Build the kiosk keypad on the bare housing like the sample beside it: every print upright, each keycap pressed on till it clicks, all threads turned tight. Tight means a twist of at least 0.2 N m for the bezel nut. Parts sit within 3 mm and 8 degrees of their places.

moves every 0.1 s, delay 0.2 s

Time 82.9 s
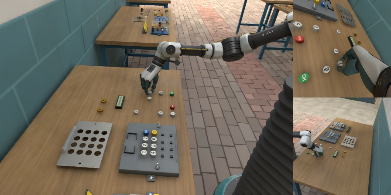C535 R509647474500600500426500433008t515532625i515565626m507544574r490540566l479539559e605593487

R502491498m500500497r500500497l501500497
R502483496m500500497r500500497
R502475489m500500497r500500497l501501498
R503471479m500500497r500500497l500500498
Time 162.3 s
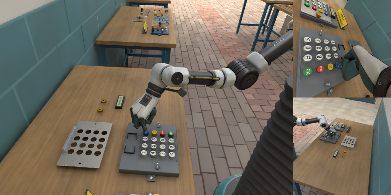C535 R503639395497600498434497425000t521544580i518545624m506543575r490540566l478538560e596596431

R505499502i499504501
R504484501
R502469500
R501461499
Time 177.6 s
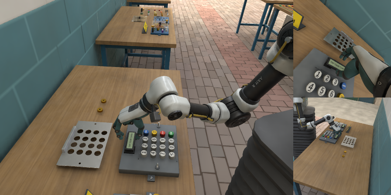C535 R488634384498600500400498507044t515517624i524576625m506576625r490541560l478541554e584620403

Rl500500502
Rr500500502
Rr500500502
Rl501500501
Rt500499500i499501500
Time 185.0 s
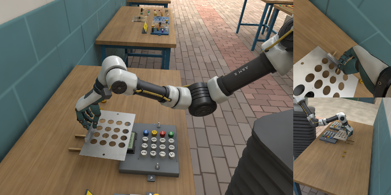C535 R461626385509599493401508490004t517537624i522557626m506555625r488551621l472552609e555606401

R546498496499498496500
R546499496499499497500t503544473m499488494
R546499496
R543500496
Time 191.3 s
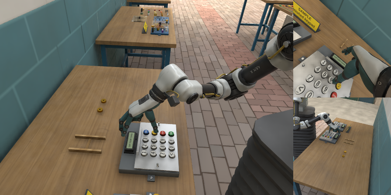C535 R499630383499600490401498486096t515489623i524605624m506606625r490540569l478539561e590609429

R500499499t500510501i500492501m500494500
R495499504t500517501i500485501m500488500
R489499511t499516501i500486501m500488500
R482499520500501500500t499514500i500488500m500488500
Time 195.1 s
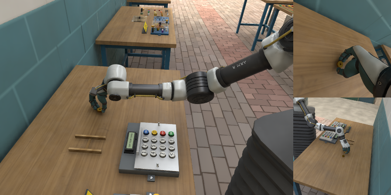C535 R452647436500600500418500557026t515526624i524567625m506567625r490540566l479539560e552600410

Rt500504500i500494500m500495500
Rt500501500i500499500m500499500
R501499500t500506499i499498499m500498499r500500498l500500499
R501498500t501511497i499497498m500497498r500500497l500500497
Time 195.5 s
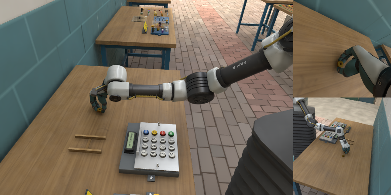C535 R452647435500600500418500557019t515528625i524562626m506562626r490540566l479539560e553601410

R501491499t501512496i499495498m500495497r500500497l501500497
R503482498t501512496i499493498m500494497r500500497
R508471497t501511497r500500497l501501497
R515465494r500500497
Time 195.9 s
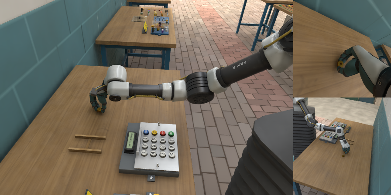C535 R452646435501600500418500557018t515530624i523562625m506562625r490540563l479539557e553600411

R527467487500501500500r500500497l500500498
R539473481500502500500r500500497l500500498
R548484477499502500500
R552492475499502500500
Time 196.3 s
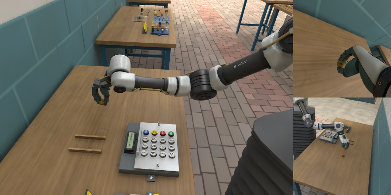C535 R460634432500600500418500558017t515529624i523562625m506562625r490540560l479540554e562602420

R553498475500502499500r500501498l500501498
R552499475500503499500
R551499475499503499500
R551499475499503499500m500494498r499501499l500501499
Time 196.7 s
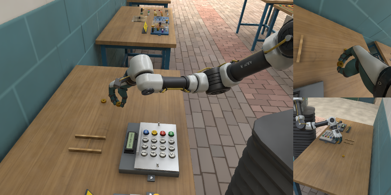C535 R481631423500600501420499560017t515529624i523561625m506562625r490540557l479540552e578603431

R552500474
R551500474500502500500
R545502477500502500500m499494498r500502500
R537504481500502499500
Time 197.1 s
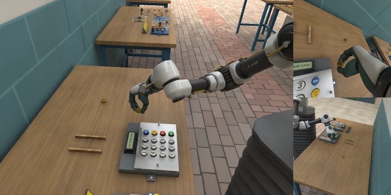C535 R503631413500600500422500563017t515529624i523561625m507562625r490541556l478542551e592605435

R525507486
R514508492
R506505496
hold
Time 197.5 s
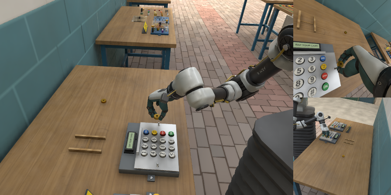C535 R516633407500600500424500565017t515529624i523561625m506562625r490543556l478542551e603612427

R499499498
hold
hold
R500499498
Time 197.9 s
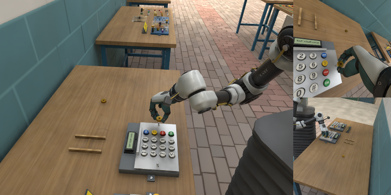C535 R517634407500600500424500565017t515529624i523561625m506562625r490543556l478542551e603612426

hold
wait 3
R498500498
hold
hold
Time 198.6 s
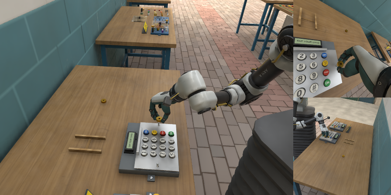C535 R517634407500600500424500565017t515529624i523561625m506562625r490543556l478542551e603613426

hold
R500502498
R500505498
R501507499
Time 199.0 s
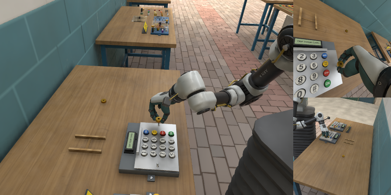C535 R517635406500600500424500565017t515529624i523561625m506562625r490543556l478542551e604613425

R500507499
R500506499
R499504498
R500503498
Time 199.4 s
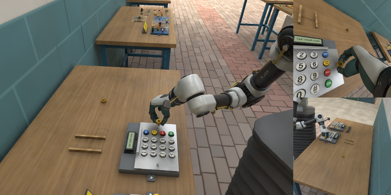C535 R517638407500600500424500565017t515529624i523561625m506561625r490543556l478542551e605614424

R500502498
R500501499
hold
hold
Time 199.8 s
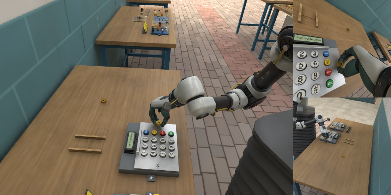C535 R517639406500600500424500565017t515529624i523561625m506561625r490543556l478542551e606615423

Rt500506498i500498499m500498499
R499499499t500501500i500499500m500500501
R499498499t500498500i500502500m500502500
R499497499t500496500i500504500m500504500
R500490499t500492500i500511500m500511500r500499502l500499501
R498483500t500492500m500509500r500500504l501498505
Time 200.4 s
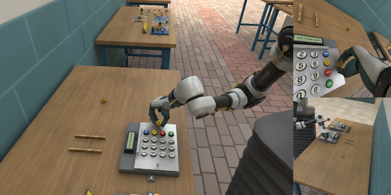C535 R517639407500600500424500565022t515526624i524563625m506563625r490543556l478542551e606614423

R488481507t500497500r500499504l500499504
R476484516l500499503
R465490524500497500500r500497504l500499504
R460495528500494500500t500501500r500498504l501499504
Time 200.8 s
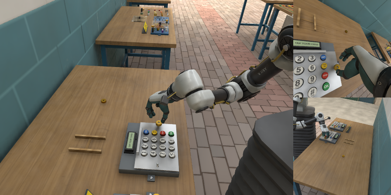C535 R512633410500600500424500565037t515520624i524572625m506572625r490542561l478540555e598607434

R458498530500493500500
R457498530500492501500r500500502
R457498529500492501500r500500502l500500501
R457498530500492501500
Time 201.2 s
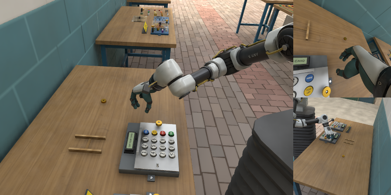C535 R495632423500600500418500557037t515521624i524573625m506572625r490540565l479539559e586588448

R457499530500492501500
R457499531500492501500
R458500530500492500500
R458502530501491500500
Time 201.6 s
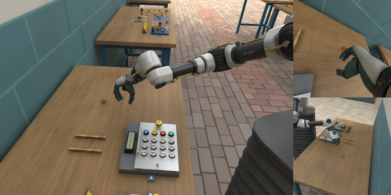C535 R477631435500600499412501547037t515521624i524573625m506572625r490540566l478539559e577589444

R458506530501491501500
R460510528501492501500
R468516522501495501500
R477521515501497501500
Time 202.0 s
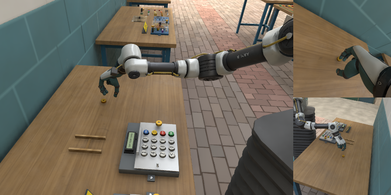C535 R459634448501600499407501537037t515521624i524573625m506572625r490540566l478539560e562593432

R487521507
R495516501
R500509498
hold
